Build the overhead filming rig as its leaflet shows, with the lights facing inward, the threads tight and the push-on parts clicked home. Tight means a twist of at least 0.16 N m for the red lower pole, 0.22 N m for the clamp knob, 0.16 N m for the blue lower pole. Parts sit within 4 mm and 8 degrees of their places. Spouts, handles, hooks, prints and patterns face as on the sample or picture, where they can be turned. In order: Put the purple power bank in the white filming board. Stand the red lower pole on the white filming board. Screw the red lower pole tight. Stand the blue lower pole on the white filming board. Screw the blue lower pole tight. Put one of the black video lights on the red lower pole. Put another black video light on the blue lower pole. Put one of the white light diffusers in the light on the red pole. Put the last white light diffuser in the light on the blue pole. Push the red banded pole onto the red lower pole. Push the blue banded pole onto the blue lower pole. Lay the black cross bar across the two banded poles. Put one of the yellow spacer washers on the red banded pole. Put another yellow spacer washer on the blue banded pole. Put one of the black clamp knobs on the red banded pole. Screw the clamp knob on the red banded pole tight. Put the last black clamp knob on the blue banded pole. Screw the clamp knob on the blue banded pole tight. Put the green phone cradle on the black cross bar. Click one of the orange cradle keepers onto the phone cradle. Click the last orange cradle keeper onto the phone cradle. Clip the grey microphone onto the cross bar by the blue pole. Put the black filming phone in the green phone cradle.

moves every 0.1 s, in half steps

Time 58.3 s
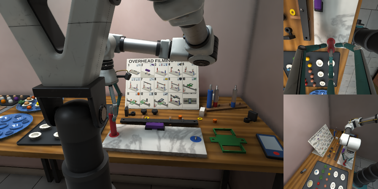C521 R466586424500600501454501411034t500477699i521512700m480512699e554523422

R498498499498364499500
R497498498498364499500e505444531
R497498498500364500500
R498498499500364500500
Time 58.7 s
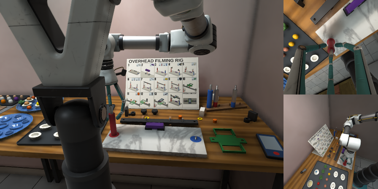C521 R466586424500600500531500405035t500476699i521512700m480512699e554514427

R498498499500364500500
R498498499500364500500
R498498499500366500500
R497498498498366499500
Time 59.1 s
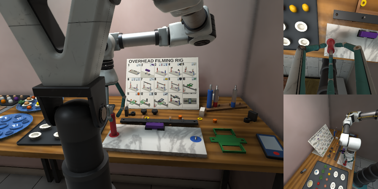C521 R466586424500600501590500456035t500476699i521512700m480512699e553506431

R497498498498364499500
R498498499498364499500e495448521
R498498499500364500500
R498498499500366500500
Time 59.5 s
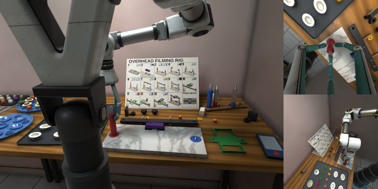C521 R466586424500600501594500534035t500476699i521512700m480512699e551497435

R497498498500364500500
R498498499498364499500
R498498499498364499500
R498498499498366499500
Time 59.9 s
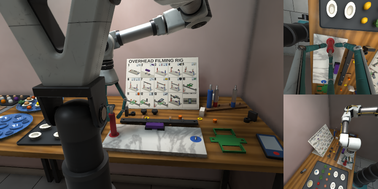C521 R466586424500600500550500587035t500476699i521512700m480512699e549490438

R498498499500364500500
R497498498500374500500
R498498499500390500500
R498498499498420499500e492472507
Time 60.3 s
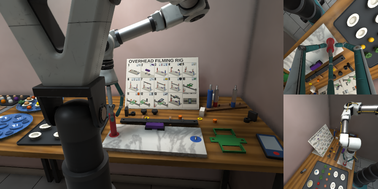C521 R466586424500600501478499598035t500476699i521512700m480512699e547484440

hold
R497498498500482500500
R497498498
hold
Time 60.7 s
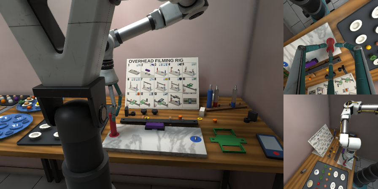C521 R466586424500600500459500591035t500476699i521512700m480512699e546482441

hold
R498500499501502498500t500505500i495498500m504497500
R498500499501504498500
R497498498500508500500t500505500i495497500m504498500
R497498498500512500500t500499500i496497500m504498500
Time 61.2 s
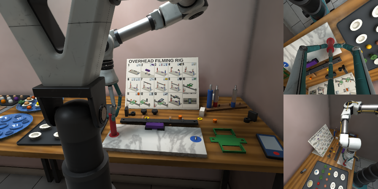C521 R466587424500600501461500592026t500480700i516510700m483510699e546482441

R498498499500522500500t500499500i496497500m504498500
R498498499500538500500i499500500m504498500
R498498499500562500500t500506498i494497497m505497498
R498500499500586500500t500513496i484492494m514491494
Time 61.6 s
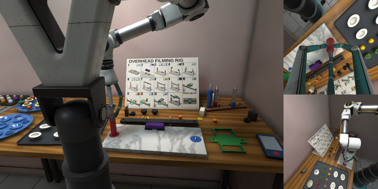C521 R466586424500600500481500598023t500480699i515508700m486509700e547484440

R497500498500608500500t500515496i482490493m516489493
R497498498500622500500
R497498498502632501500t500513496
R497498498503634500500t500514496i482490493m517488493
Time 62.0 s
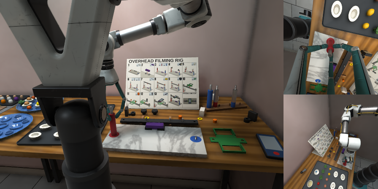C521 R466587424500600500547500589020t500482699i513508699m487509699e550490438

R497498498503636500500t500515495i481489492m518487492e514536485
R496498499500636500500t500517495i479488491m520486491
R496498499500636500500t500518493i476486489m523484489
R496498499502634501500
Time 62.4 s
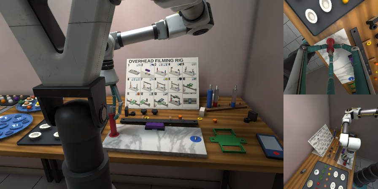C521 R466587424500600500596500528020t500482699i513508699m487510699e551497435

R496498499502618501500t500518494
R496498499502596501500m522484490
R496498502500562500500
Rt500517494i475488489m521481489
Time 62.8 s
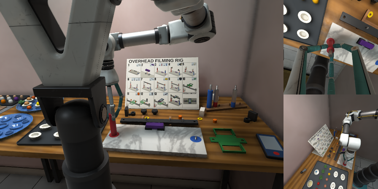C521 R466587424500600500595500470020t500483698i514506699m489511699e553503432

hold
hold
Rt500517495i474490490m519480490
R496498502503500500500
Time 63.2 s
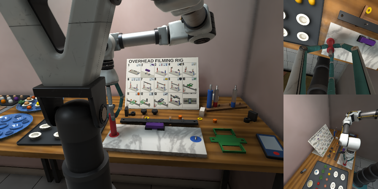C521 R466587424500600499594499465020t500483698i514506699m489511699e553504432

Ri473491490m518479490
hold
hold
R496498502500526500500
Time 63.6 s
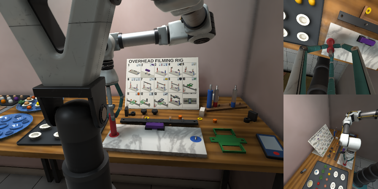C521 R466587424501600500594500465020t500483698i514507699m488511699e553504432

R496498502500550500500i473491489m518478490
R497498500500560500500
R496498502502554501500
R496498502502536501500i471492489m516476490
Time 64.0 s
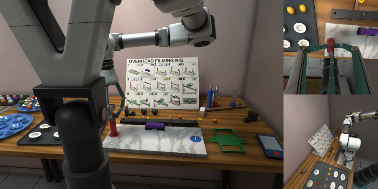C521 R466587424500600500580500440020t500483698i514506699m489512699e553507431

hold
Ri471495489m515473489
hold
hold
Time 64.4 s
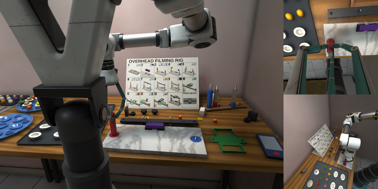C521 R466587424500600500575500434019t500483698i513506699m488513699e554508430

R494498498500518500500i472497489m515472489
R494498498500534500500
R496498499500532500500
Ri471499490m514470489e504498498
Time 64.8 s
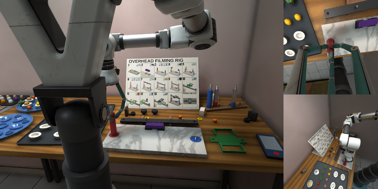C521 R466587424500600500567500426019t500483698i513505699m489513699e554509430

hold
Ri472501490
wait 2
R493496500t500508497i487498496m510488495
R493492500t500501500i500499500m500500501
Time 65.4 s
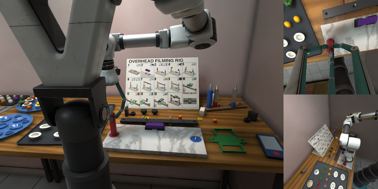C521 R466587424500600500563500423019t500483698i513506699m489513699e554508430

R494480498t500499500i501501500m499500500
R496466499t500498500m498499500
R503450500t500497500i500501499m498499499
R513444502501496498500t500497500i500501499m498500499
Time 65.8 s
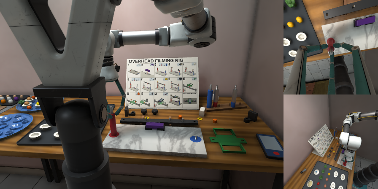C521 R466582424500600500563500422025t500481698i516507699m486515699e554506431

R544448508500488500500t500491501i508506500m491502500
R576458514500480500500t500488501i512508501m487503501
R606466521500472500500i510507501
R621474525500468500500m494500500
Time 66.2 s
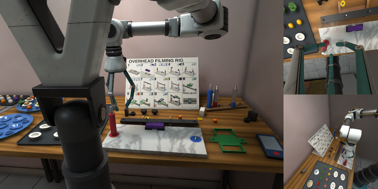C521 R477575426500600500570500429049t500469699i527514700m474517700e565499426

R627478527500466500500
R630480526500466500500
R629480528501464498500
R627480530500464497500
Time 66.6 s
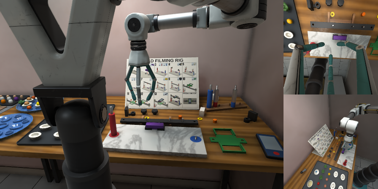C521 R499571431500600500583501445051t500468699i528516700m472516700e585491409

R627482534500464497500e579452394
R626482539498464499500
R624484545500464500500
R623484549500464500500
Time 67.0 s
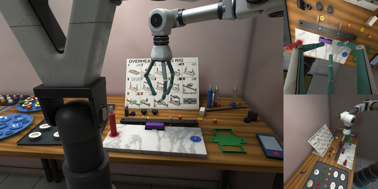C521 R521569437500600500593500463051t500468699i528516700m472516700e596484392

R620486557501464498500
R618488563501464498500
R614490567501464498500
R611492572501464498500
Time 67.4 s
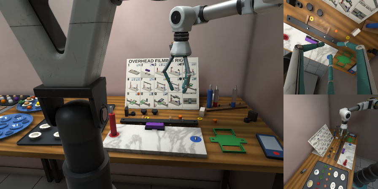C521 R542567448500600500599500484051t500468699i528516700m472516700e600481382

R607494577501464498500
R604494582501464498500
R601496585501464498500e494494518
R600498587501464498500
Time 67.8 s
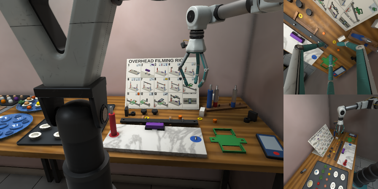C521 R561566462500600500600500505051t500468699i528516700m472516700e600480383

R600502587501462498500
R600506587501462498500
R597518584501462498500
R587528577501462498500
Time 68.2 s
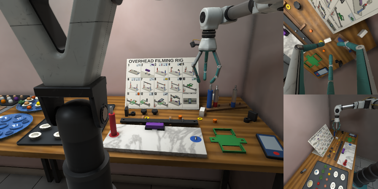C521 R579568477500600499596500526051t500468699i528516700m472516700e597481391

R564536558501468498500
R538536533501478498500
R515524514501488498500
R503510502
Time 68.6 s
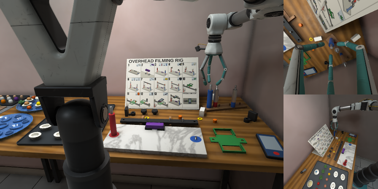C521 R587574484500600499592501540051t500468699i528516700m472516700e594484397

hold
hold
hold
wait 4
R498512496t500505500i495497500m504497500
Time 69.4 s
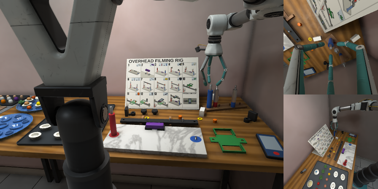C521 R588575485500600500591500541051t500468699i528516700m472516700e594484397

R501528496503500500500
R501548496t500505500i495497500m504497500
R500558497t500505500i495497500m504498500
R497554498t500505500i495497500m504498500
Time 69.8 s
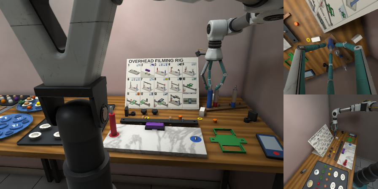C521 R588582484500600501591500541038t500475699i521512700m477513699e593487397

R497540498t500505500i495497500m504498500
R497522498t500505500i495497500m504498500
Rt500505500i495497500m504498500
Rt500505500i495497500m504498500
